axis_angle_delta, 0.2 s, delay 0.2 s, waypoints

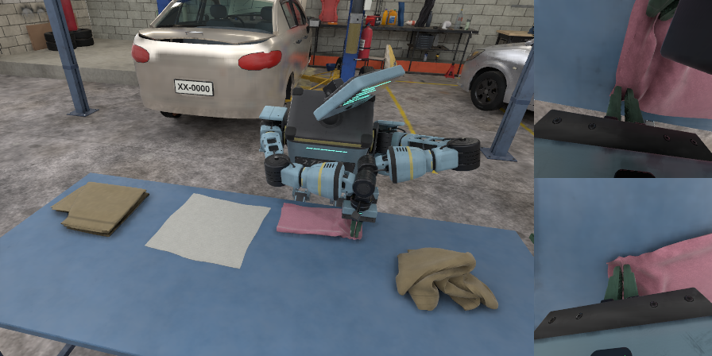R 477 136 835, 0 0 -100, 1 -100 0, 5. L 360 150 835, -1 0 -100, 1 -100 0, 8. Base. Camera 1420 2 1588, -84 -17 -51, -21 98 2

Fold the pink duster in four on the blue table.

right position: 0.1 0.1 -0.3; rotation: -0.98 0.21 -0.07 0.3; gripper: 0.7
left position: -0.1 0.0 -0.2; rotation: 0.93 0.12 -0.35 0.1; gripper: 0.4
base: 0.0 0.0 0.0
